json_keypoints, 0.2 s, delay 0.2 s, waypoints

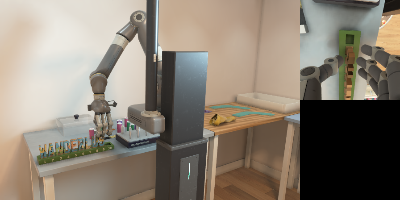R 245 281 102, -10 0 -99, -99 -2 10, 28, tips 0 -27 176, 30 32 178, 0 25 178, -30 32 178. Base. Camera -1005 748 555, 83 -52 -21, -52 -85 2
{"arm": {"points": [256.9, 280.2, 221.7, 268.4, 281.1, 99.9, 220.9, 280.1, 104.8], "thumb": [0.0, -26.5, 176.3], "index": [30.3, 31.7, 177.9], "middle": [0.0, 24.5, 178.5], "ring": [-30.3, 31.7, 177.9]}, "base": [0.0, 0.0, 0.000]}

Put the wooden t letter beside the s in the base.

{"arm": {"points": [326.9, 237.2, 248.5, 340.1, 238.1, 126.5, 288.8, 237.0, 131.8], "thumb": [0.0, -28.4, 176.3], "index": [30.3, 26.1, 177.9], "middle": [0.0, 26.3, 178.5], "ring": [-30.3, 26.0, 177.9]}, "base": [0.0, 0.0, 0.001]}
